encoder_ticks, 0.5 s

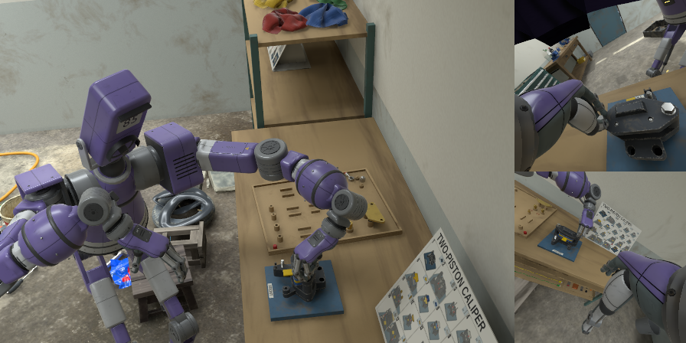R joints 129 42 -65 111 -89 81 -156, 481 -54 1089, 0 1 -100, 67 74 1, 96, tips 15 -12 123, 21 106 124, 4 106 125, -13 107 122. L joints -50 137 76 44 140 -94 -97, 581 301 941, -1 -6 -100, 14 99 -6, 6, tips 18 -37 124, 24 -58 125, 5 -59 125, -10 -43 55. Torso joints 345. Base. Camera 1479 -371 2014, -71 43 -55, 56 83 -7
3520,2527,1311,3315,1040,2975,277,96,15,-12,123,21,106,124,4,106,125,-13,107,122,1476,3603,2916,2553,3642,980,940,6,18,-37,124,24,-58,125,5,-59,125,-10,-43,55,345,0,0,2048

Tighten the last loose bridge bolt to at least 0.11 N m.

3519,2528,1310,3314,1040,2975,276,96,15,-12,123,21,106,124,4,106,125,-13,107,122,1615,3375,2806,2996,3477,1443,1560,17,16,-30,124,24,-64,125,5,-64,125,-10,-41,59,345,0,0,2048
